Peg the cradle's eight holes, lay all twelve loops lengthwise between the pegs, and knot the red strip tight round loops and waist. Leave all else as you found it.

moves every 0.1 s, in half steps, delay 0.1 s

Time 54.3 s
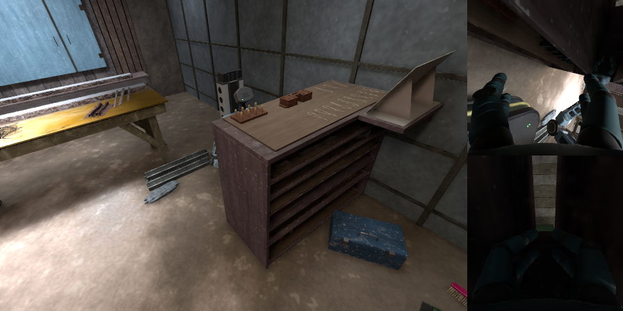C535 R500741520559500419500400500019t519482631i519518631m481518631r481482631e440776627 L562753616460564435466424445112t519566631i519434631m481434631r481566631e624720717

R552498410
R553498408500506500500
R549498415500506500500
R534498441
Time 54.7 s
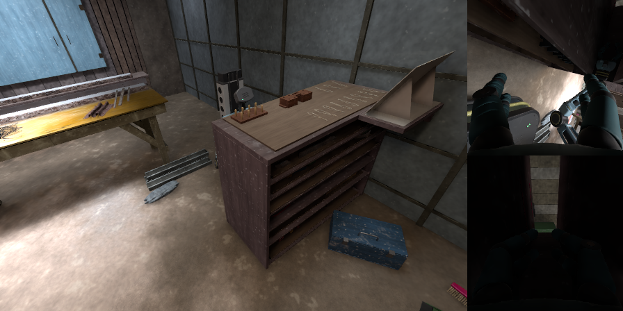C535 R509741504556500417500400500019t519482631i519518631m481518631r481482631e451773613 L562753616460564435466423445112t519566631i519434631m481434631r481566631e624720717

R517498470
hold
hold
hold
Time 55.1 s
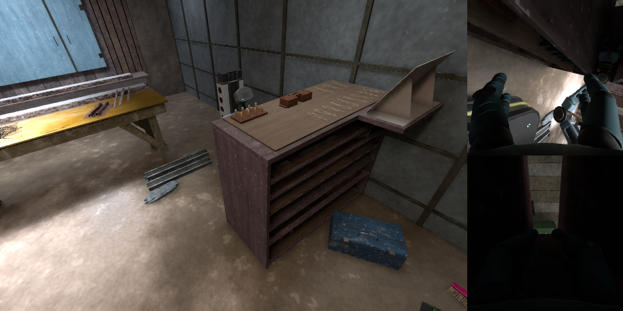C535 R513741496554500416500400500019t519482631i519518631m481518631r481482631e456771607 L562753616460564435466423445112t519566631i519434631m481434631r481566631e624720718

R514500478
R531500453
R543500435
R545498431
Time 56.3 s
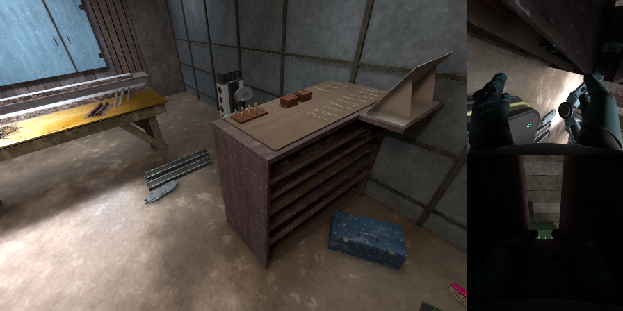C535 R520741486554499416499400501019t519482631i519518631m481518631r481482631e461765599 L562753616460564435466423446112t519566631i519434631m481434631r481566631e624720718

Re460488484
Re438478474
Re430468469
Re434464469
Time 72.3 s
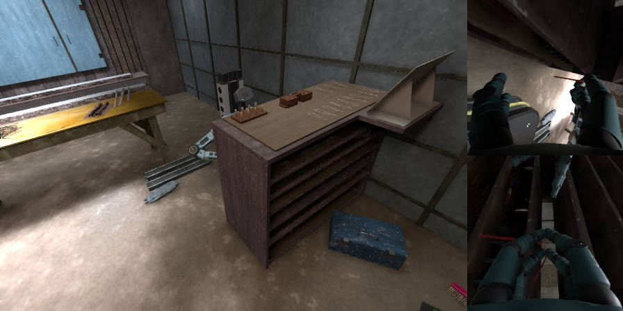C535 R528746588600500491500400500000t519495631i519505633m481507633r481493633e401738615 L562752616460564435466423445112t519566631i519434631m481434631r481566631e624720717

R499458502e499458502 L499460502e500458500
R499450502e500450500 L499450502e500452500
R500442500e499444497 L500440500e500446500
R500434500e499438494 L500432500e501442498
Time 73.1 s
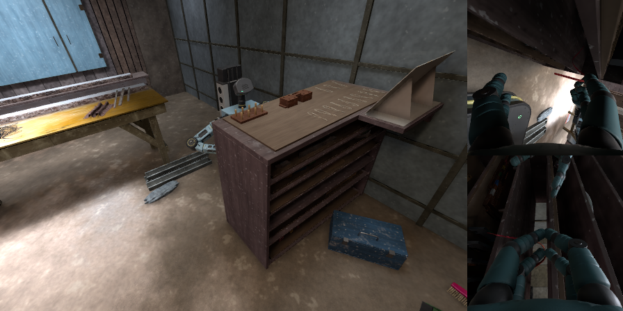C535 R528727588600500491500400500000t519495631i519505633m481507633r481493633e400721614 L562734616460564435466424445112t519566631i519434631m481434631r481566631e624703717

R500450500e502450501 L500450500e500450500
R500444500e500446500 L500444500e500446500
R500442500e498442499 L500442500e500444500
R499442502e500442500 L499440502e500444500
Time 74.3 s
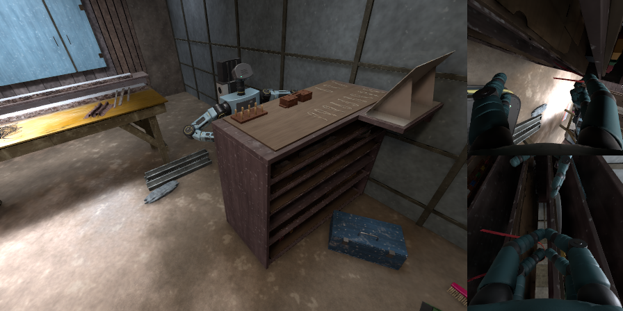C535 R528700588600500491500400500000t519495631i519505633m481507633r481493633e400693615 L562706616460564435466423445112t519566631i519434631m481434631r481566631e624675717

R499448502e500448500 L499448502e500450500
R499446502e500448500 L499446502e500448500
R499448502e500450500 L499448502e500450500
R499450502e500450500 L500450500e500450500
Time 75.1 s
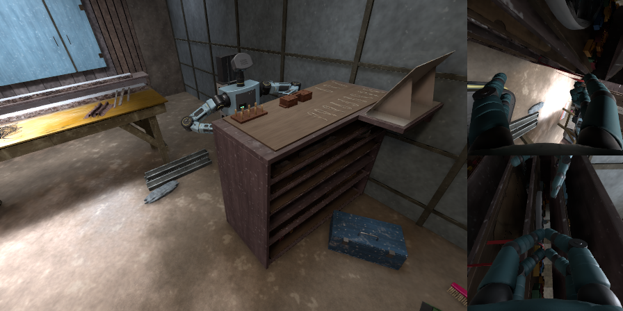C535 R528682588600500491500400500000t519495631i519505633m481507633r481493633e400676615 L563689616460564435466423445112t519566631i519434631m481434631r481566631e624658717

R500450500e500452500 L499452502e500452500
R499452502e500452500 L499452502e500452500
R499456502e501456503 L499456502e500454500
R499464502e501462506 L499464502e500456500
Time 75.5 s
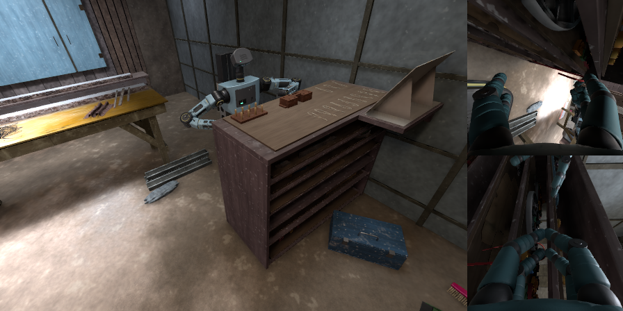C535 R528674588600500491500400500000t519495631i519505633m481507633r481493633e400667615 L562680616460564435466423445112t519566631i519434631m481434631r481566631e624649717

R499474502e502470504 L499474502e500468500
R499484502e502482501 L500484500e500482500
Re500492500
hold
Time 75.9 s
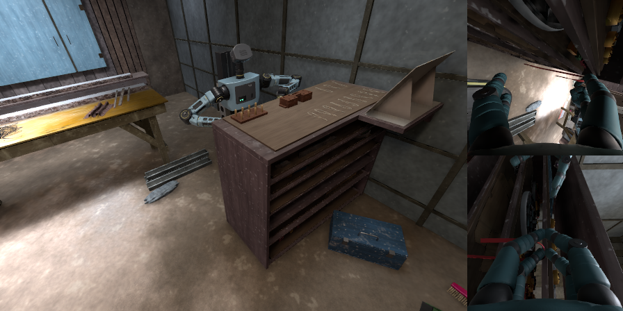C535 R528670588600500491500400500000t519495631i519505633m481507633r481493633e401662615 L562676616460564435466423445112t519566631i519434631m481434631r481566631e624643717

hold
hold
hold
R500494500 L499494502
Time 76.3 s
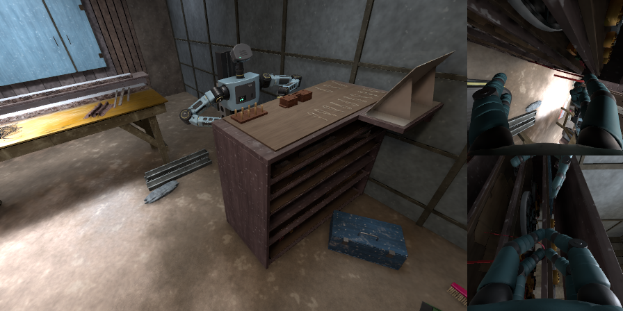C535 R528670588600500491500400500000t519495631i519505633m481507633r481493633e401662615 L562676616460564435466423445112t519566631i519434631m481434631r481566631e624643717

R500488500e501490498 L499488502e500490500
R499478502e500480500 L499478502e500480500
R499468502e500468500 L501470503e500468500
R499460502e500460500 L501460503e500460500
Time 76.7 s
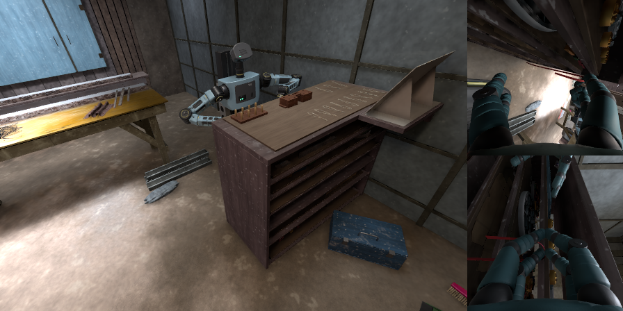C535 R528668588600500491500400500000t519495631i519505633m481507633r481493633e401660615 L562674616460564435466423445112t519566631i519434631m481434631r481566631e624642717

R499450502e501452498 L499452502e500452500
R499442502e499446497 L499442502e501448498
R499440502e498444496 L499440502e501448498
R499444502e499448497 L499444502e500452500
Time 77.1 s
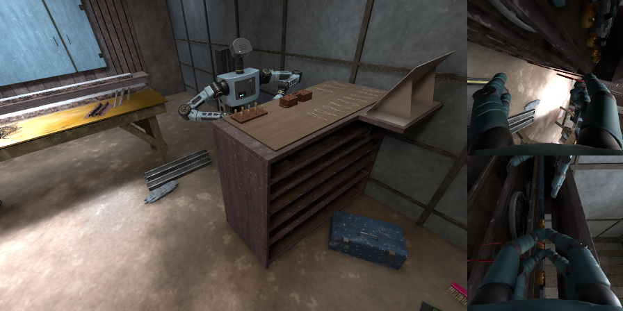C535 R528659588600500491500400500000t519495631i519505633m481507633r481493633e400652615 L562665616460564435466423445112t519566631i519434631m481434631r481566631e624634717

R499448502e501450498 L499448502e500452500
R499450502e500452500 L499450502e500452500
R499448502e501452498 L499450502e500452500
R499450502e501454498 L500452500e500454500
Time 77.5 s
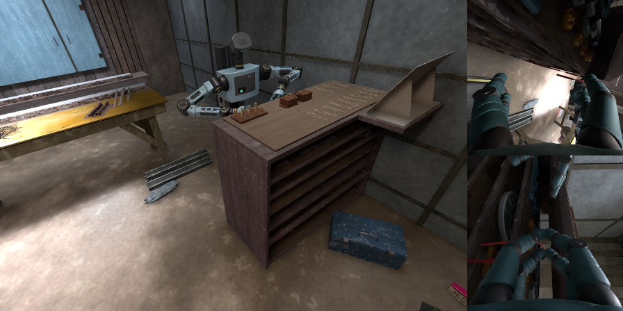C535 R528650588600500491500400500000t519495631i519505633m481507633r481493633e400643615 L562656616460564435466423445112t519566631i519434631m481434631r481566631e624625717

R499456502e502456501 L500456500e500456500
R499454502e502454501 L500452500e500452500
R499448502e500450500 L499448502e500450500
R499448502e501450498 L499448502e500450500
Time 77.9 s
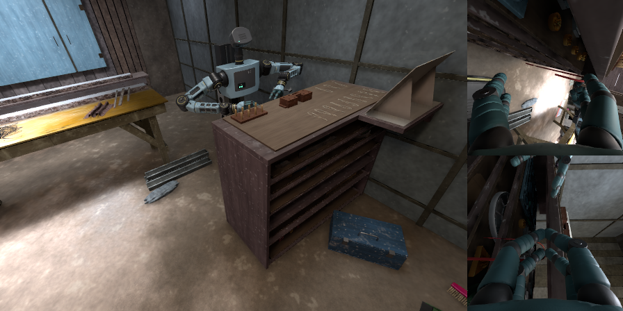C535 R528642588600500491500400500000t519495631i519505633m481507633r481493633e400635615 L562648616460564435466423445112t519566631i519434631m481434631r481566631e624617717

R501450503e501452498 L499450502e500452500
R501452503e501452498 L499452502e500452500
R499450502e500452500 L499452502e500452500
R499450502e500452500 L499452502e500452500
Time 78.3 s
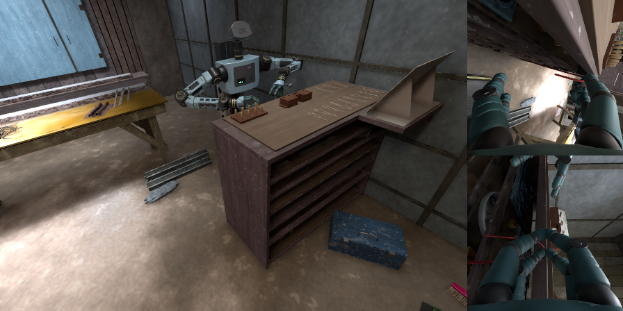C535 R528633588600500491500400500000t519495631i519505633m481507633r481493633e400626614 L562639616460564435466423445112t519566631i519434631m481434631r481566631e624608717

R499450502e500452500 L499450502e500452500
R499452502e502452501 L499450502e500452500
R499450502e500450500 L499448502e500450500
R499450502e500450500 L499450502e500450500
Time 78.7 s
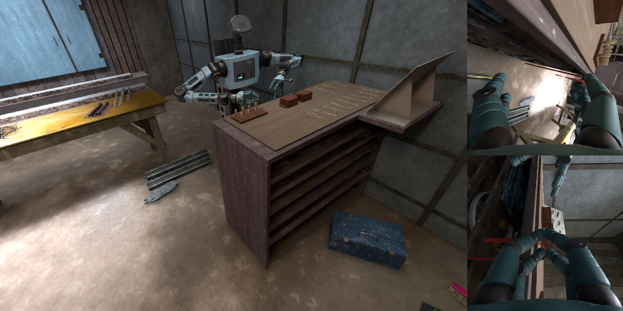C535 R528624588600500491500400500000t519495631i519505633m481507633r481493633e400618615 L562630616460564435466423445112t519566631i519434631m481434631r481566631e624600717

R499448502e501450498 L499448502e500448500
R499450502e500452500 L499452502e500450500
R499450502e500452500 L499450502e500452500
R499450502e500452500 L501450503e500452500
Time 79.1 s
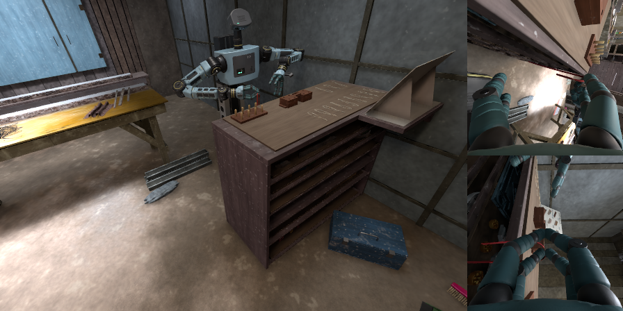C535 R528616588600500491500400500000t519495631i519505633m481507633r481493633e400609615 L562622616460564435466423445112t519566631i519434631m481434631r481566631e624591717

R499450502e501452498 L501450503e500452500
R499452502e501452498 L499452502e500454500
R499450502e500452500 L499452502e501452498
R499452502e500452500 L499452502e500452500
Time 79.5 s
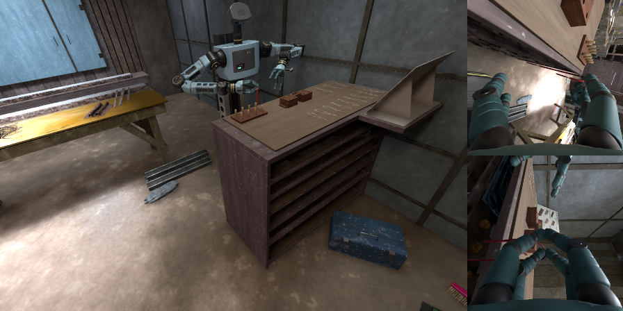C535 R528607588600500491500400500000t519495631i519505633m481507633r481493633e400600615 L562613616460564435466423445112t519566631i519434631m481434631r481566631e624583717

R499450502e500452500 L499452502e500452500
R499452502e502452501 L499452502e500452500
R499452502e502452501 L499452502e500450500
R499458502e502456504 L499456502e500452500
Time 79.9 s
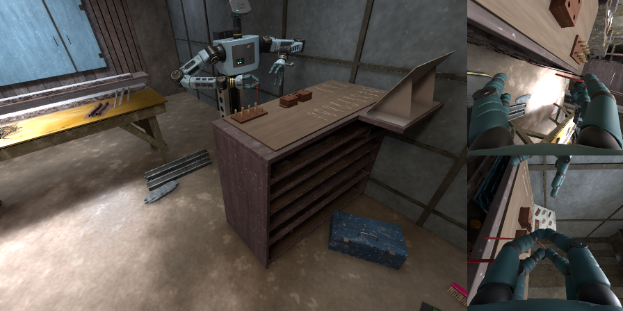C535 R528599588600500491500400500000t519495631i519505633m481507633r481493633e400592615 L562605616460564435466423445112t519566631i519434631m481434631r481566631e624574717

R499466502e502464504 L499464502e500458500
R499474502e502474501 L499476502e500470500
Re500484500 L499486502
hold
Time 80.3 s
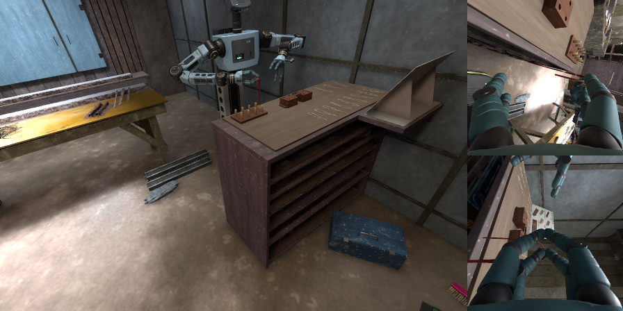C535 R528593588600500491500400500000t519495631i519505633m481507633r481493633e401585615 L562599616460564435466423445112t519566631i519434631m481434631r481566631e624567717

hold
hold
hold
R500496500
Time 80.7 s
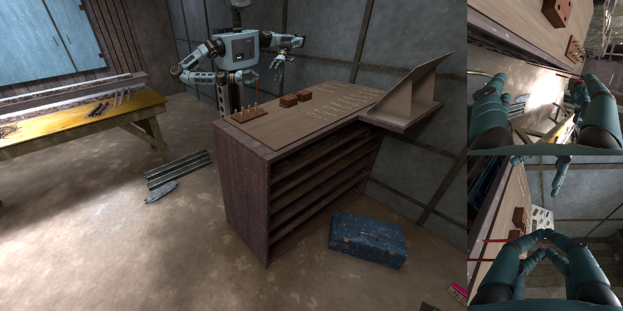C535 R528593588600500491500400500000t519495631i519505633m481507633r481493633e401584615 L562599616460564435466423445112t519566631i519434631m481434631r481566631e624566717

R501492496498502499500
R503482485499506497500
R506472473499512494500
R508458458498516492500
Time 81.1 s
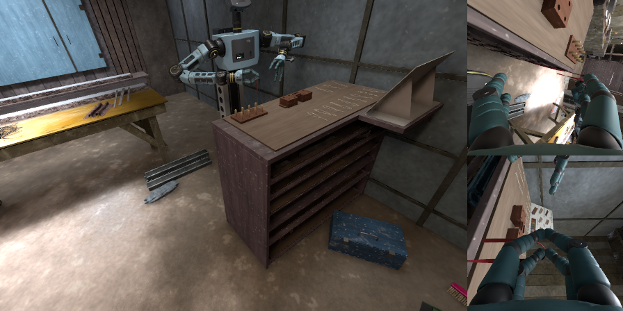C535 R528591586599499489499400500000t519495631i519505633m481507633r481493633e401585615 L562599616460564435466423445112t519566631i519434631m481434631r481566631e624566717

R510446444499520490500
R509432434500524488500
R508420426500528486500
R507410423503530485500e530518469
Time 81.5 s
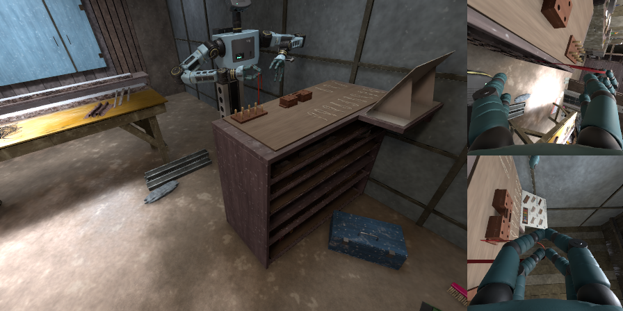C535 R530581576597494477494400501000t519495631i519505633m481507633r481493633e403586612 L562599616460564435466423445112t519566631i519434631m481434631r481566631e624566717

R505402422503530485500e535520465
R503396426506530487500e539516459
R502392432508528488500e543510452
R501386441511526490500e549504446
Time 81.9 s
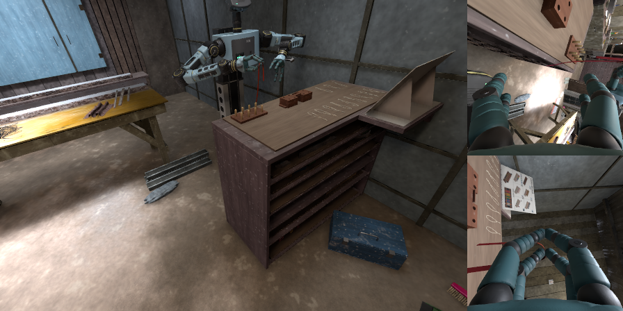C535 R531564561591487460486401500000t519495631i519505633m481507633r481493633e409588605 L562599616460564435466423445112t519566631i519434631m481434631r481566631e624565717

R501384455513520494500e554496442
R503384473513516499500e557486439 L501498503
R504388493511510505500e558476437
R507396514511502512500e558464437
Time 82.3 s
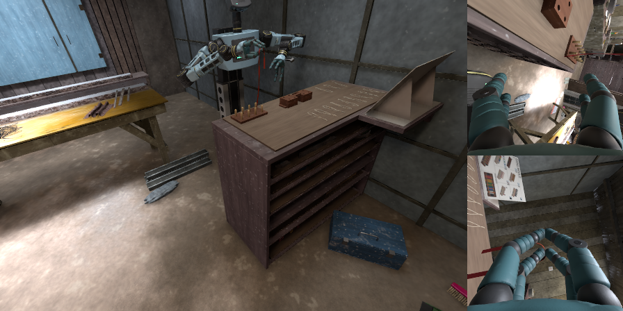C535 R532545553585488448483402494000t519495631i519505633m481507633r481493633e417587595 L562599616460564435466423445112t519566631i519434631m481434631r481566631e624565717

R513408532510496518500e555450438
R520426546511490524500e550436442
R525448552510488528500e543426449
R530470549511486534500e535416458
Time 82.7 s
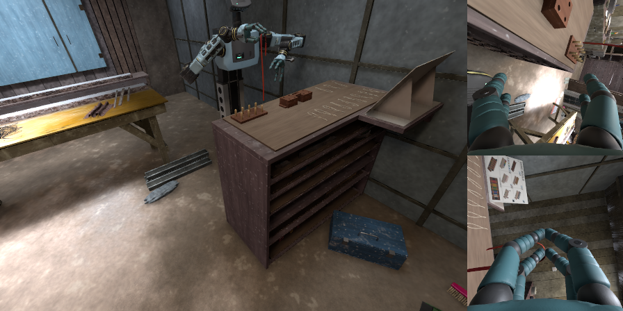C535 R535530558587501450494401487000t519495631i519505633m481507633r481493633e427579584 L563599616460564435466423445112t519566631i519434631m481434631r481566631e624565718

R529488540512488536500e528410468
R524500530513494539500e518408476
R513504520514498538500e513408484
R501504513512504536500e508410495
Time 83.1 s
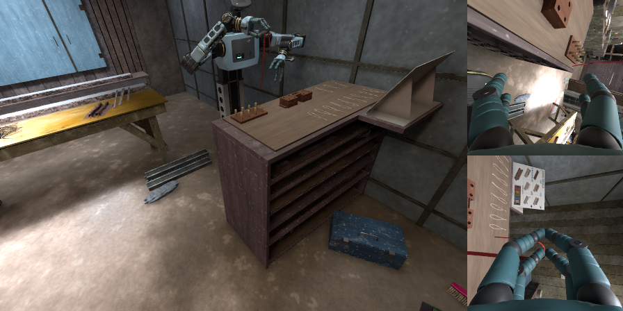C535 R540529565586524456517403480000t519495631i519505633m481507633r481493633e432564578 L563599616460564435466423445112t519566631i519434631m481434631r481566631e624565718

R488502507510508535500e502416501
R479500503511510534500e495418508
R472496499511512531500e494424513
R466492494510514528500e492432516
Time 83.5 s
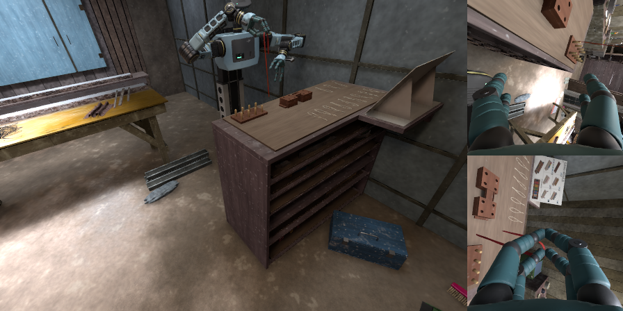C535 R538530566577545455536411472000t519495631i519505633m481507633r481493633e433549578 L563599616460564435466423445112t519566631i519434631m481434631r481566631e624565718

R463490495508516524500e491440518
R461488494509516520500e490448520
R463488495508514517500e488456518
R464488496507512514500e489464517
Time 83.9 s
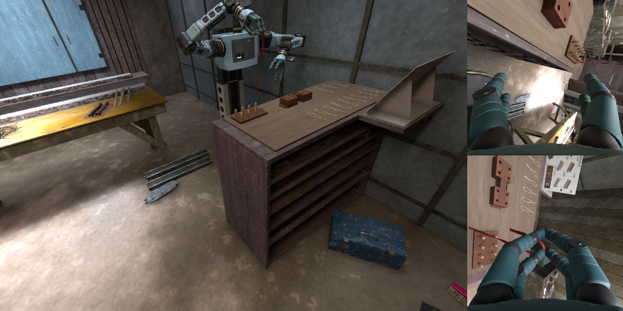C535 R532529564565558451545418464000t519495631i519505633m481507633r481493633e431538581 L563599616460564435466423445112t519566631i519434631m481434631r481566631e624565718

R471490498505512510500e490470515
R475492498505510508500e494476513
R481492500e496484509
R487494501502504504500e498490506
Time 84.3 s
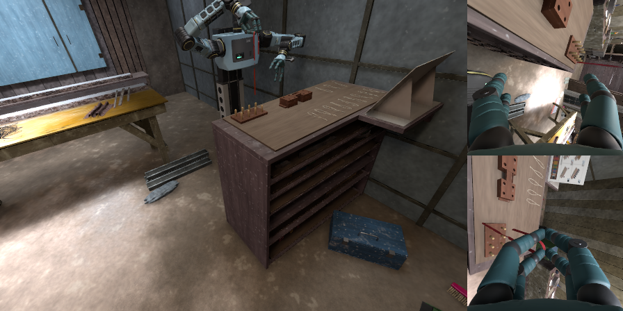C535 R526528563558563449547423458000t519495631i519505633m481507633r481493633e429532584 L563599616460564435466423445112t519566631i519434631m481434631r481566631e624565718

hold
hold
hold
hold
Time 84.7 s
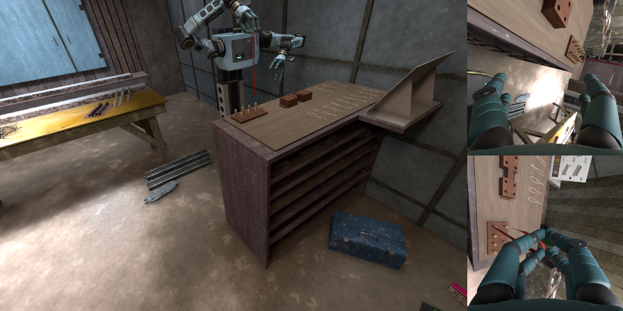C535 R525528563557565449548424457000t519495631i519505633m481507633r481493633e429531585 L563599616460564435466423445112t519566631i519434631m481434631r481566631e624565718

hold
hold
hold
R498500503
